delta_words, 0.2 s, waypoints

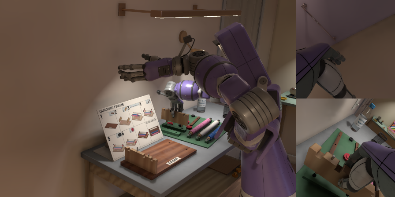R 199 701 1892, 0 100 0, 55 0 84, 12, tips 16 32 124, 21 60 126, 4 59 125, -12 58 122. L -40 216 1073, -76 0 65, 63 -28 73, 96, tips 15 12 123, 21 -106 124, 4 -106 125, -13 -107 122. Base. Camera 805, 1 30 95, 100 -4 0

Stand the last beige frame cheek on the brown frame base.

R left 1 up 1 near 2 close 12t501518493i500490496m500495498r500498500 L right 0 B500500500
